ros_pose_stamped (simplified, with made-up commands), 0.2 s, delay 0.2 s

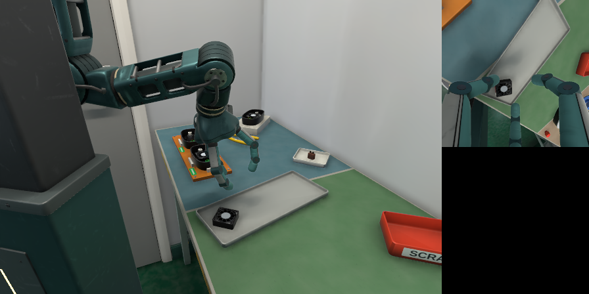R 155 -242 905, 0 -32 -95, -58 -77 26, 66, tips 0 -41 152, 36 21 152, -36 21 152. Base. Camera -333 -347 1210, 87 23 -43, 24 -97 -4
pose: {position: {x: 0.1555, y: -0.2417, z: 0.9045}, orientation: {x: 0.940, y: -0.303, z: 0.048, w: 0.153}}
gripper: {position: 0.0659}
thumb: {thumb_x: 0.0000, thumb_y: -0.0409, thumb_z: 0.1525}
index: {index_x: 0.0358, index_y: 0.0207, index_z: 0.1522}
middle: {middle_x: -0.0359, middle_y: 0.0207, middle_z: 0.1522}
base: {forward: 0.0000, left: 0.0000, turn_left: 0.000}

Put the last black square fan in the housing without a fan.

pose: {position: {x: 0.1078, y: -0.2615, z: 0.8855}, orientation: {x: 0.839, y: -0.534, z: 0.047, w: 0.098}}
gripper: {position: 0.0658}
thumb: {thumb_x: 0.0000, thumb_y: -0.0410, thumb_z: 0.1524}
index: {index_x: 0.0358, index_y: 0.0209, index_z: 0.1521}
middle: {middle_x: -0.0358, middle_y: 0.0209, middle_z: 0.1522}
